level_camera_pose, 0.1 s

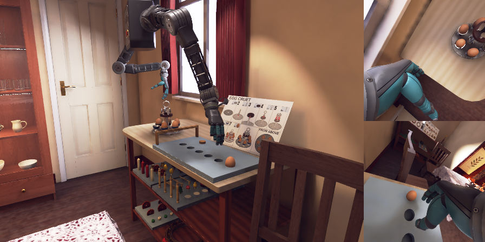R 153 319 1068, -1 100 0, 12 0 -99, 55, tips 15 12 124, 24 82 126, 6 82 125, -10 40 66. L -191 193 1957, -70 71 -9, -70 -70 -15, 96, tips 15 12 123, 21 -106 124, 4 -106 125, -13 -107 122. Base. Camera 436, 0 21 98, 100 1 0
R538580517499600500512500401055t500500500i500500500m500500500r500500500 L452548739430571491430430485096t500500500i500500500m500500500r500500500 B500500500

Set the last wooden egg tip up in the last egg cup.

R546581506499600500518500402054t500499500
